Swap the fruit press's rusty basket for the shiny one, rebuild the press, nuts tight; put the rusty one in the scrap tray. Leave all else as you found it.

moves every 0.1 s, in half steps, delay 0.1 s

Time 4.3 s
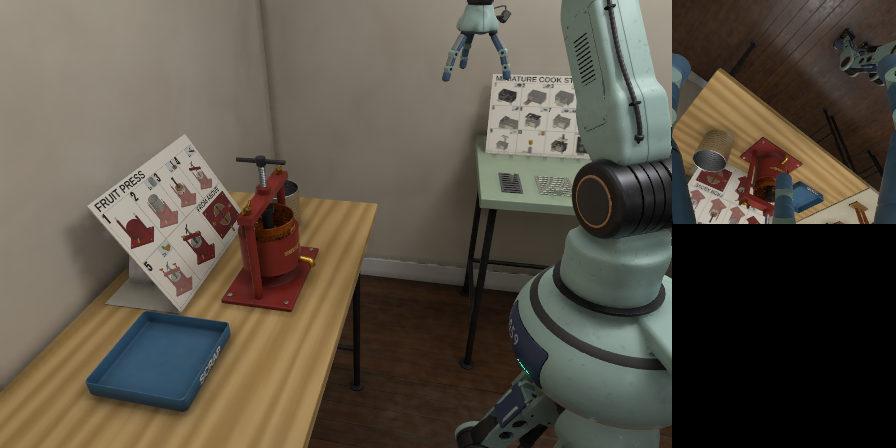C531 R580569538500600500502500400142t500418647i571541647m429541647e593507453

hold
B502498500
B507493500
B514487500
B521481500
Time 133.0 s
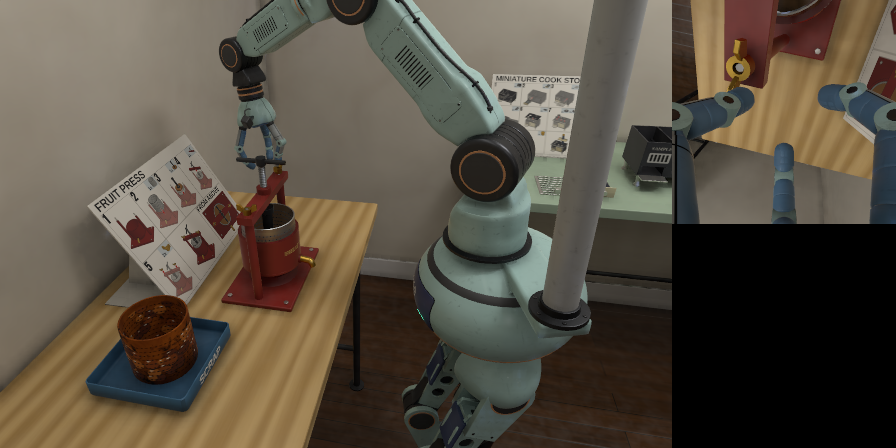C531 R455614515514598490417517553057t500466646i533519646m468519647e511519475

R517500466t500495501
R503500463t500494501
R487500465t500494501
R475500470
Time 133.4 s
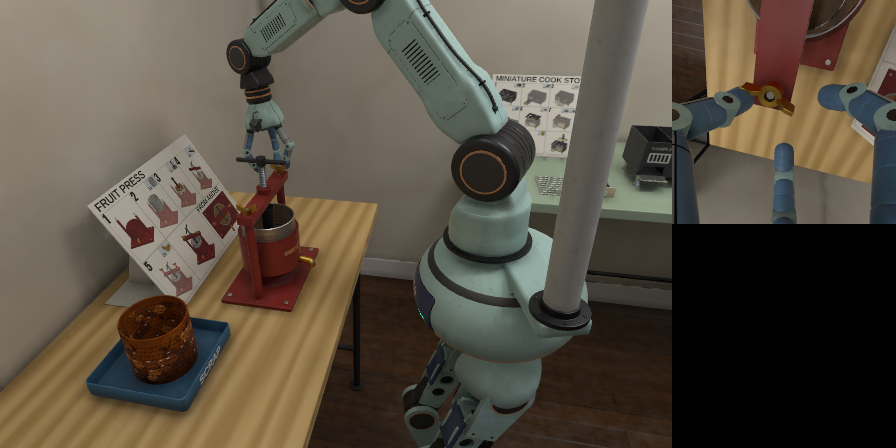C531 R459614509514598490417517553058t500464646i533519646m468519647e514514471

R467500481t500497501
R463500497
R465500513t500502500
R472502526
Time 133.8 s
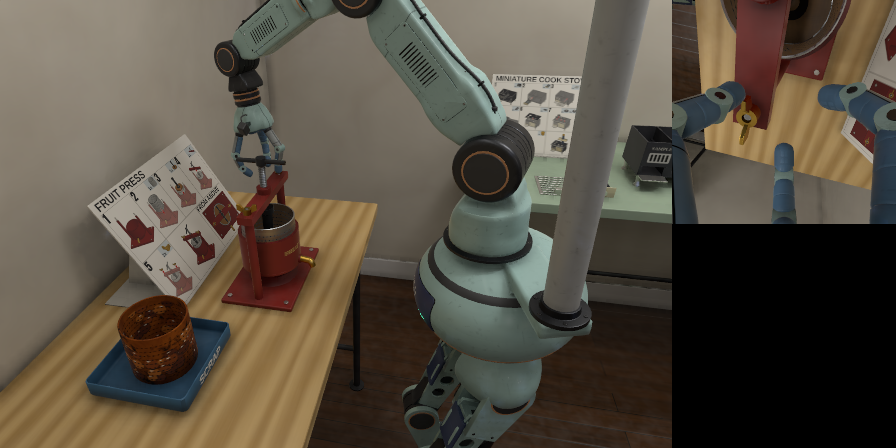C531 R451614505515598490417518553063t500457647i533519646m468519647e509518471

R485502535t500505499
R497502537
R513500535t500506499
R526500531t500506499
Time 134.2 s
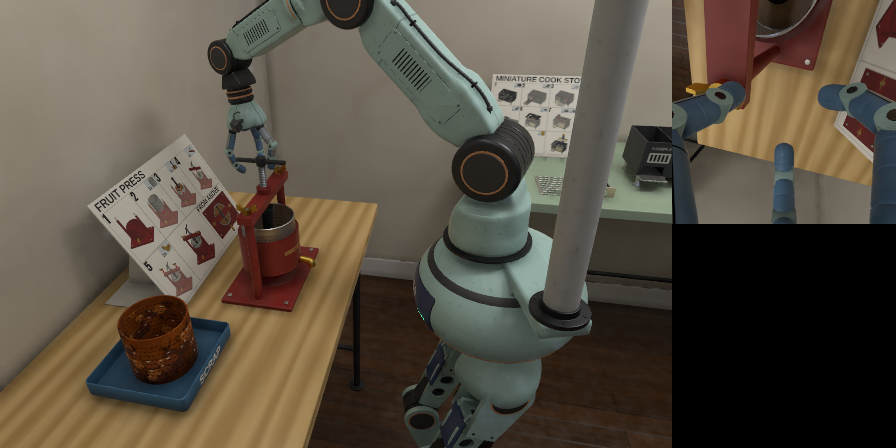C531 R449614511515598490417518553062t500459647i533519646m468519647e507521474

R536500518
R540500502
R534500485t500498500
R526500473t500496500
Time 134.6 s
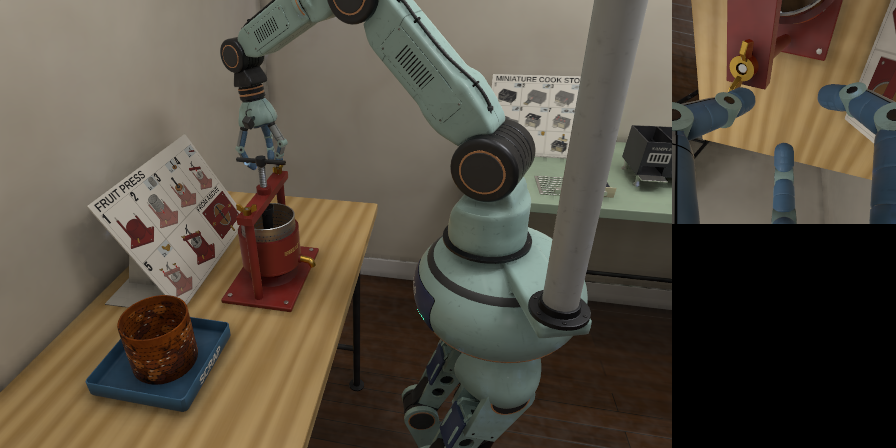C531 R455614515514598490417517553056t500467646i533519646m468519647e511518475

R514500467t500495501
R501500462t500494501
R486500464t500494501
R473500474t500495501
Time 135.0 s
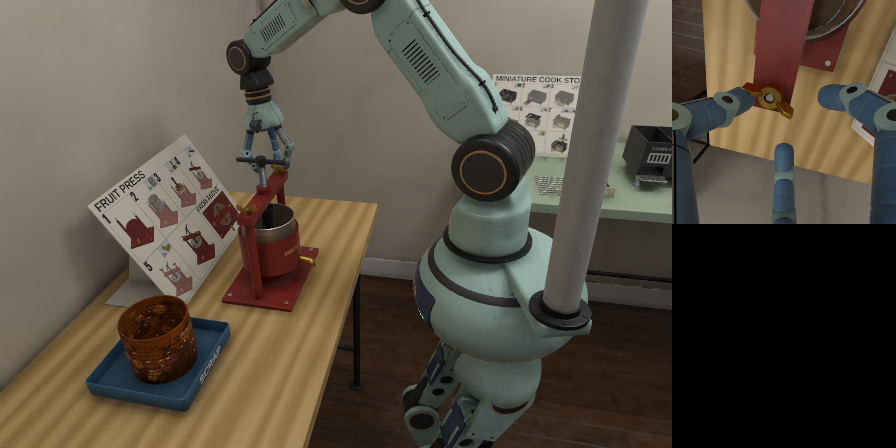C531 R458614508514599490417517553059t500463646i533519646m468519647e513514470

R464500487t500497501
R461500501t500500501
R466502515t500502500
R475502528t500504500
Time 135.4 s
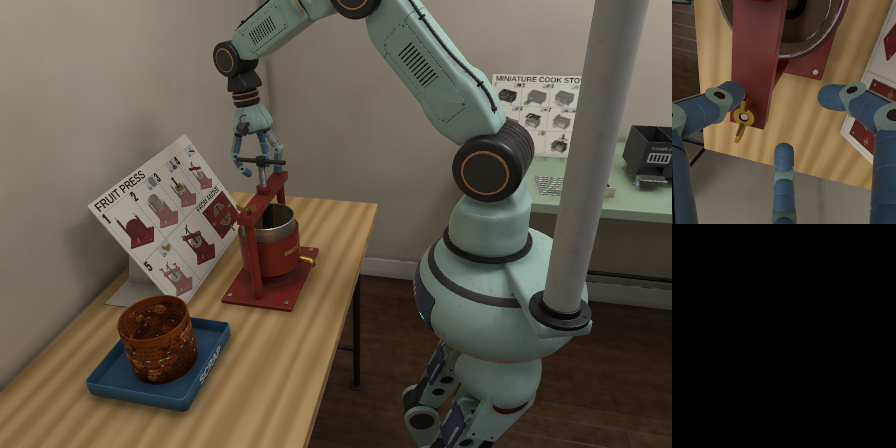C531 R451614506515598490417518553063t500457647i533519646m468519647e508518471

R489500535t500505499
R502500538t500506499
R515502534t500506499
R528502527t500505499
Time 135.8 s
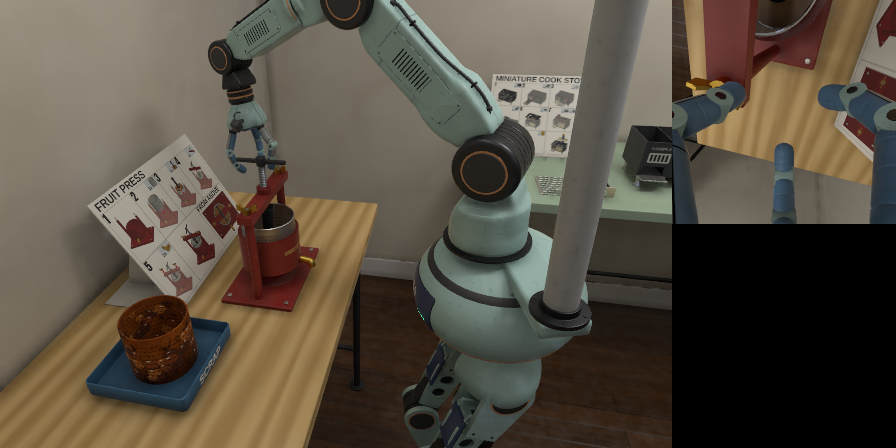C531 R449614513514598490417518553060t500461647i533519646m468519647e507521475

R536500513
R539498499
R535500483
R526500471t500497501
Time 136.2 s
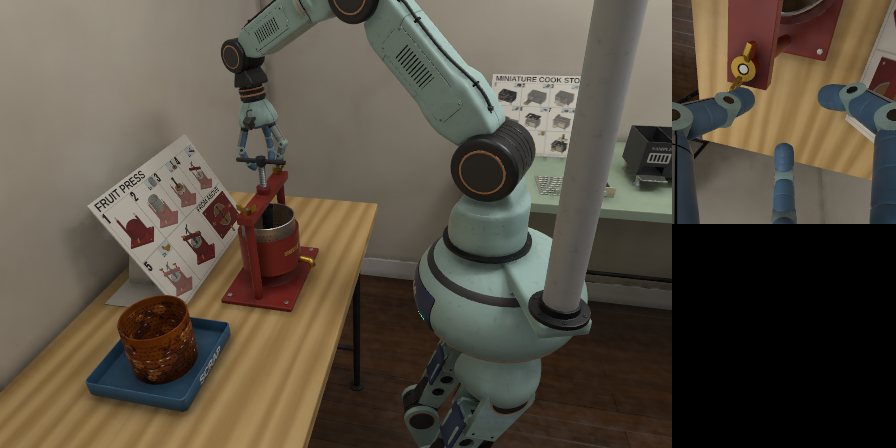C531 R456614515514599490417517553057t500466646i533519646m468519647e511518475

R508500465t500495501
R494500465t500494501
R492500477t500494501
Rt500495501
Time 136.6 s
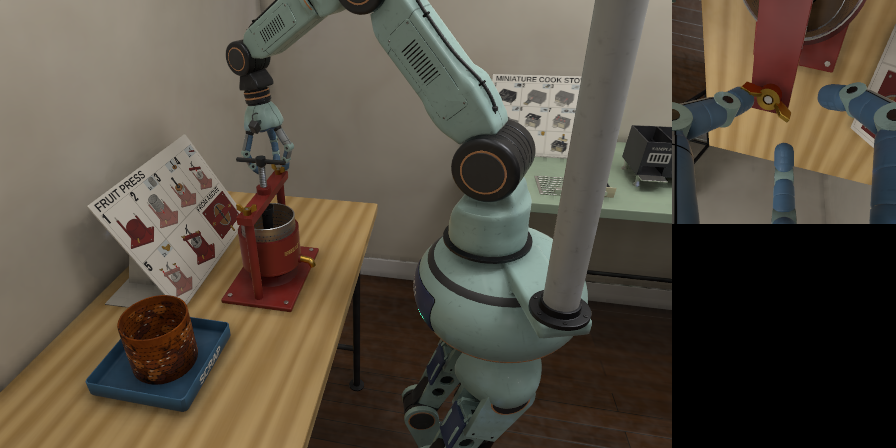C531 R458614509514598490417517553058t500464646i533519646m468519647e513515471

hold
hold
R507500495505500507500t500512500i490494500m510494500
R517500491512500516500
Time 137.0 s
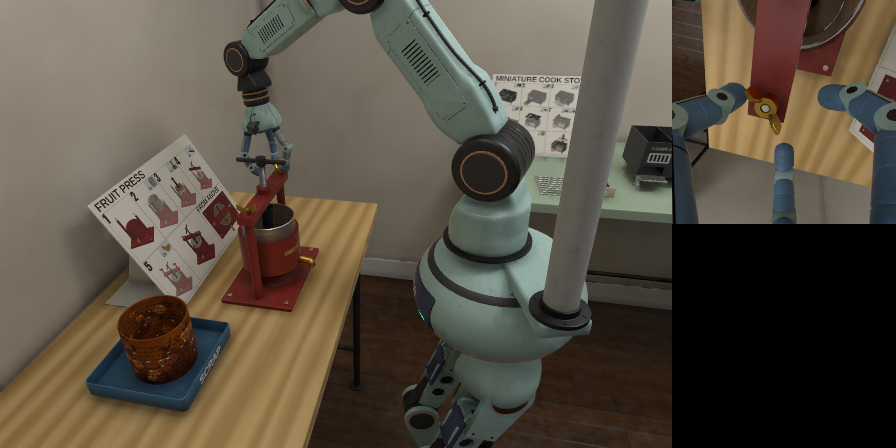C531 R458615507514599491417517553061t500460647i533519646m468519647e514513470

R521500487513500518500t500513499i490494500m511494500
R518500487511500518500t500508499i496498500m504498500
R510500494508500511500t500506498i494497498m506496498
Rt500511496i487493494m513492494
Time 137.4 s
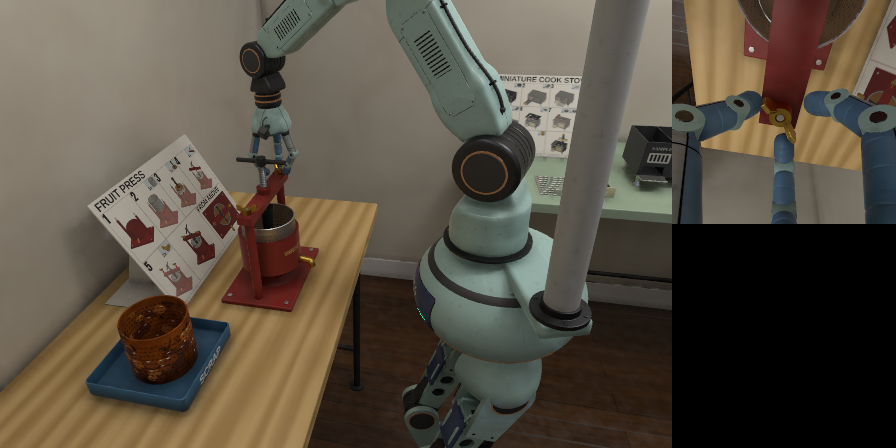C531 R461615505502600499416502554035t500474647i522513646m478513647e521507465

R500500500t500503500i497498500m504498500
Rt500507502i495497502m501500502
Rt500498501i503501502m498501501
Rt500507497i491495496m510494495
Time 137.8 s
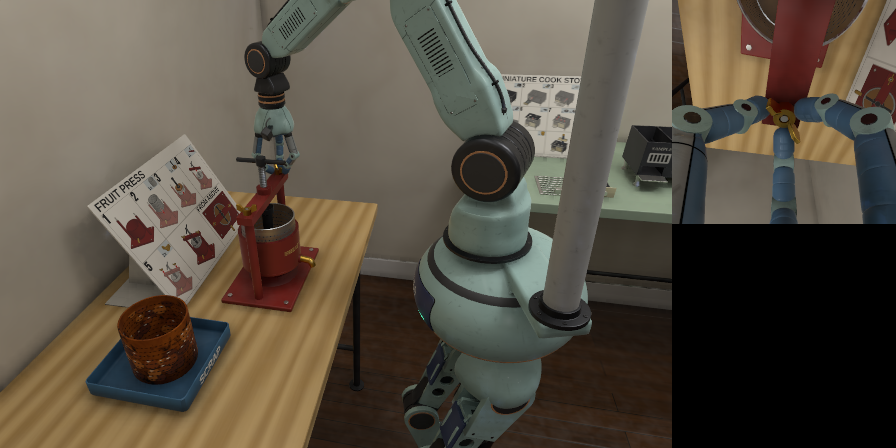C531 R462615505500600500416500554021t500481647i516509646m484510646e522506464

Rt500515493i483490490m520489490
Rt500516493i482490490m519489490
hold
R499502497500506500500t500510495i486492492m514493492
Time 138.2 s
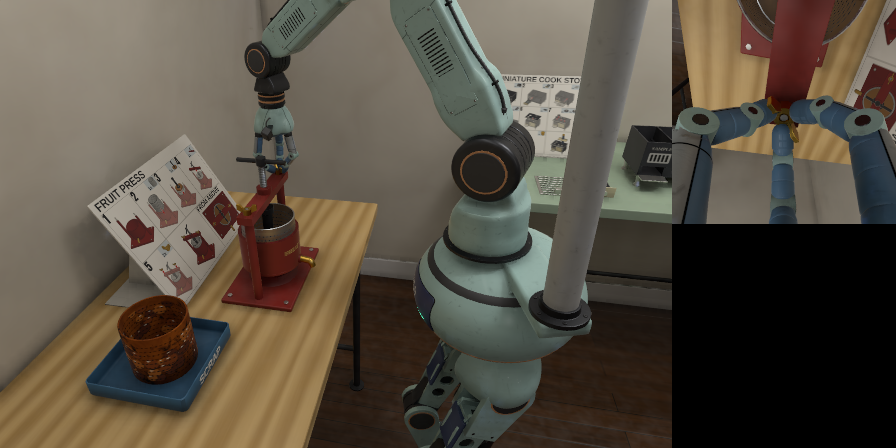C531 R462615505500600500416500554011t500485644i512507644m489505644e522506464

R499504497500538500500t500505498i493496497m508498497
R499504497498572499500t500505497i493495496m509498496
R499504497498586499500t500507497i491494495m510497495
R499504497500590500500t500508496i490493494m511495494
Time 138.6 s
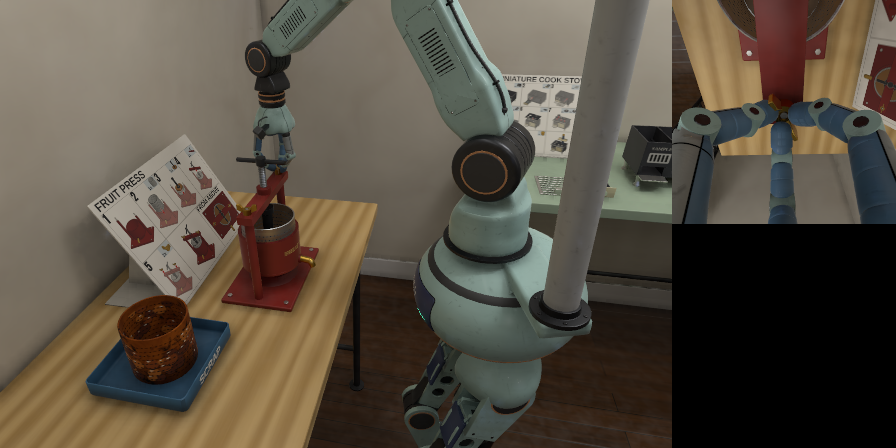C531 R462614505500600500433500575009t500486644i510507643m490504643e522506464

R499504497500590500500t500509496i489493494m512495494
R497504496498590499500t500510495i487492493m513494493
R497504498498592499500i486491492m514494492
R497506498500592500500t500511494i485491491m515493491
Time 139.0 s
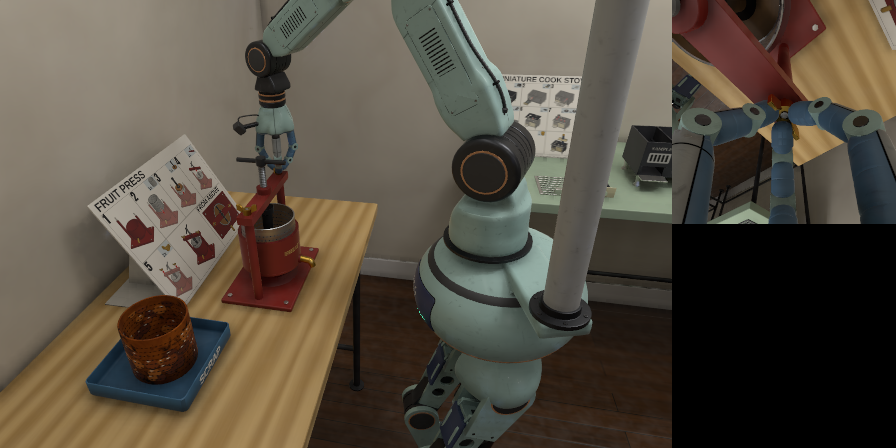C531 R462614505500600500494500600008t500487644i511507644m491504644e522506464

R497506498500590500500
R496506500500584500500
R495506502499554502500
R494506503497520501500
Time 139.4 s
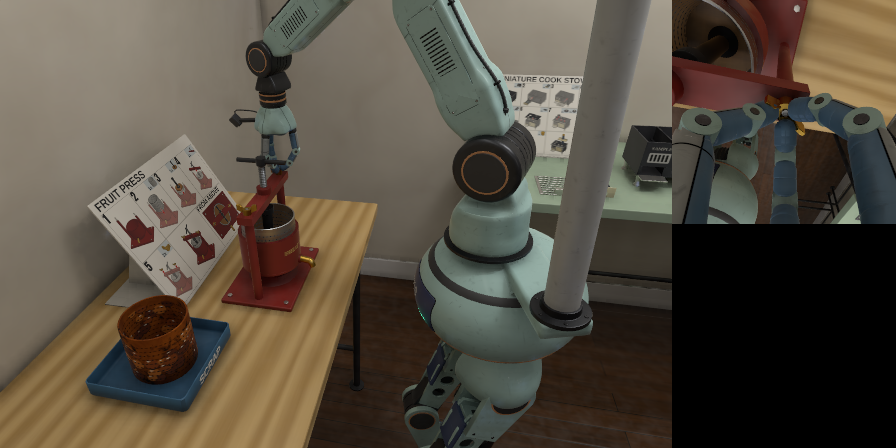C531 R462614505500600501560500580008t500487644i514504644m494505643e523506464

R494506503498506499500
hold
hold
R492506502498468499500m510492492
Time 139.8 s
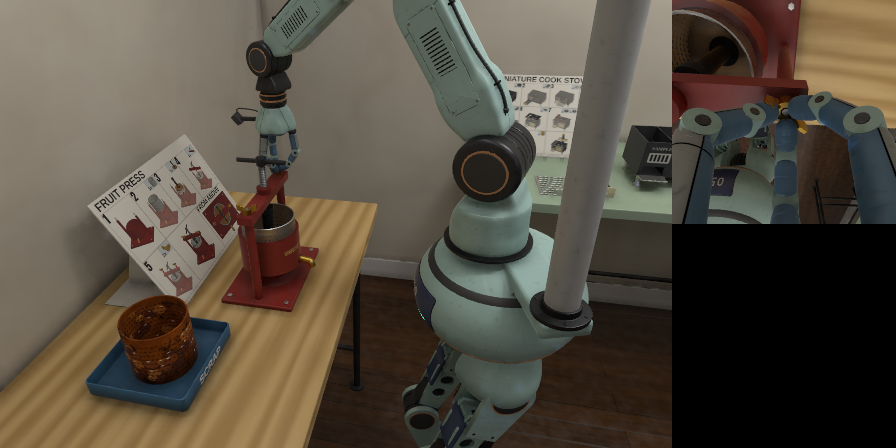C531 R463614505500600500563500578008t500486645i514504644m495505643e523506464

R491502504498438499500t500506496i487496494m505495495
R494480503499454502500t500497501i498502500m495501501
R495452502499484502500t500490502i507505502m489507503
R498420499500496500500t500476503i521512503m477515503
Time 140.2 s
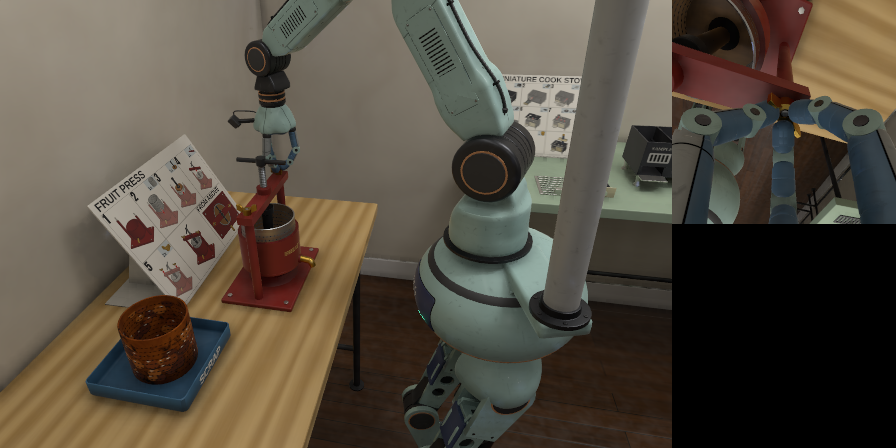C531 R462613505500600500538500593007t500488644i510506643m491504644e523506464

R506412497t500468502i529517503m470518503
R517422491t500464500i533519501m466519501
R528440483498498499500t500464500i534520500m466519500
R546456471t500467500i531518500m469518500
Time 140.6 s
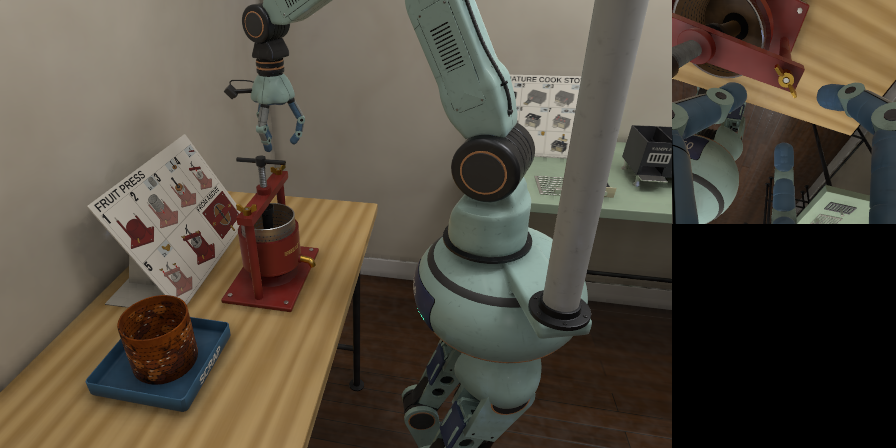C531 R463595504500600500536500593073t500454647i537521647m462522648e530501459

R566466459t500479500i523513499m478513499
R579474453500498500500
R580478451t500494499
R564484460
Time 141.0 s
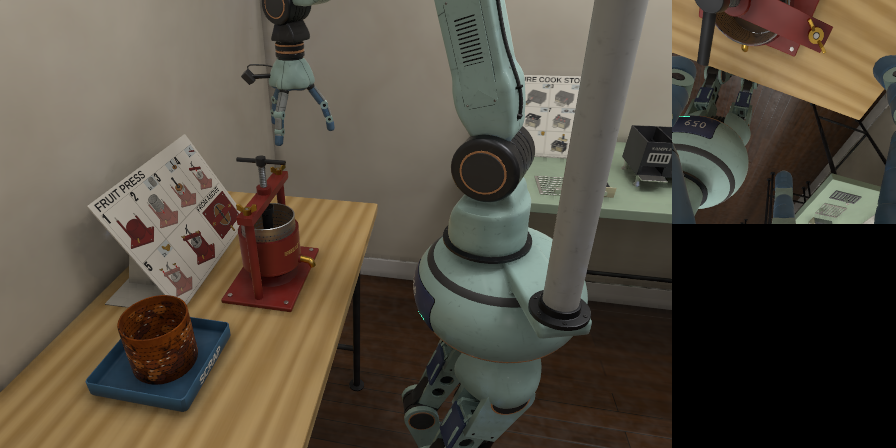C531 R479587494499600500534500594142t500421647i570540647m430540647e548494447

R545490473t500498500
R523496488499498497500
Rt500501500
hold
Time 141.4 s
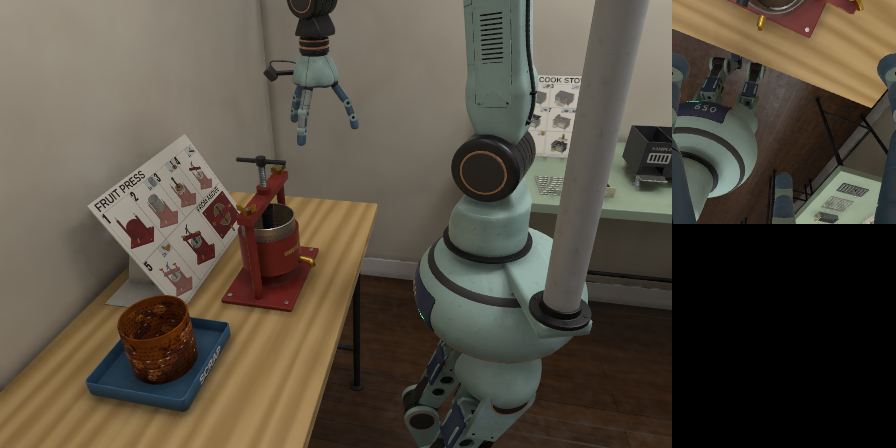C531 R487585489500600500533500594142t500418647i571541647m429541647e554492444

hold
hold
hold
R500500500
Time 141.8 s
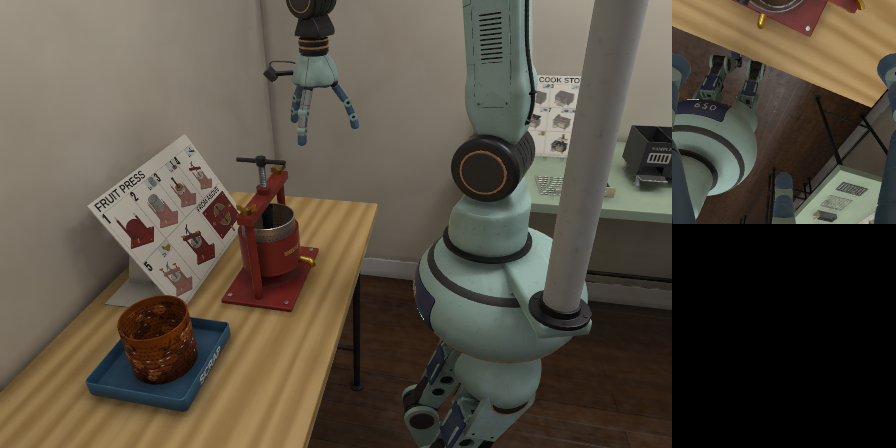C531 R487585489500600500533500594142t500418647i571541647m429541647e554493444

hold
hold
hold
hold
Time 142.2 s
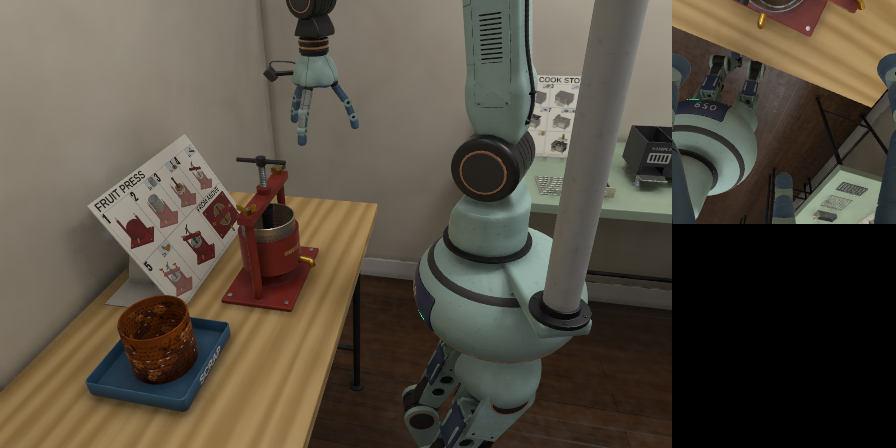C531 R487585489500600500534500594142t500418647i571541647m429541647e554493444

hold
hold
hold
hold
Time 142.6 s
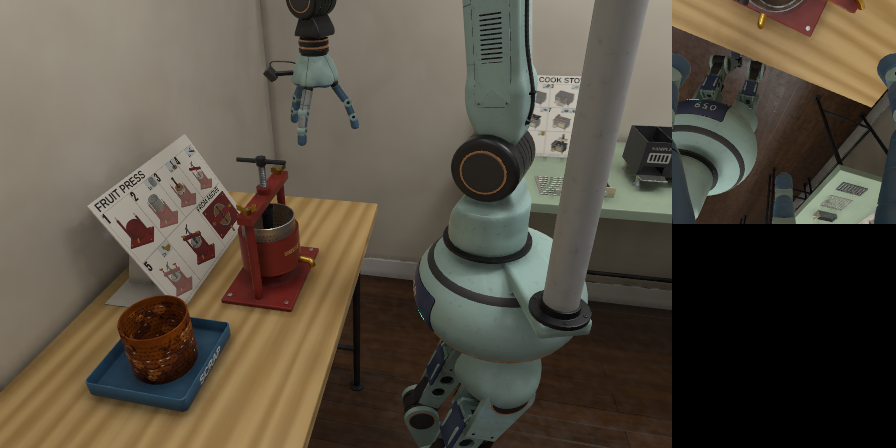C531 R487585489500600500534500594142t500418647i571541647m429541647e554493444

done
